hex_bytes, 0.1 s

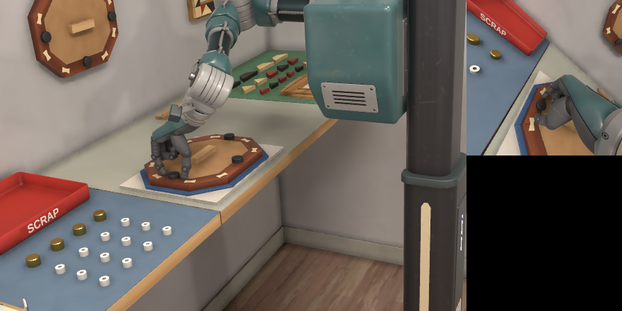R -179 534 1255, -3 100 1, -87 -3 50, 24, tips 15 19 124, 15 72 126, 7 44 70, -10 41 62, -22 40 56. Base. Camera 577, -4 38 93, 100 9 0

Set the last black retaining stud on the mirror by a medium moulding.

8008007F5800800800C187FF82180080080080080080080080180180C7F8802812800800800
